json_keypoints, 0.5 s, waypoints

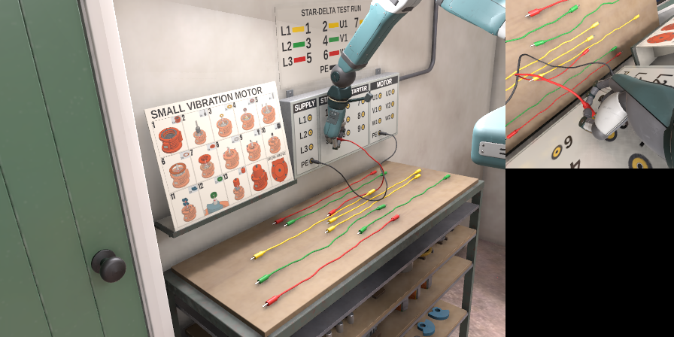R 660 -68 1071, 33 -60 -73, 1 77 -63, 0, tips 19 35 106, 24 55 107, 6 45 63. Camera -184 1025 1472, 72 -61 -33, -66 -74 -9
{"arm": {"points": [620.2, 3.7, 1158.8, 659.4, -76.1, 1077.6, 659.6, -60.7, 1065.0], "thumb": [18.8, 35.2, 106.2], "index": [24.0, 55.3, 107.0], "middle": [6.5, 44.9, 62.6]}}

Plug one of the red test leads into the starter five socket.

{"arm": {"points": [630.0, 2.1, 1159.4, 669.1, -77.7, 1078.2, 669.3, -62.2, 1065.5], "thumb": [20.9, 60.3, 89.1], "index": [24.0, 32.8, 88.4], "middle": [6.5, 44.9, 62.3]}}
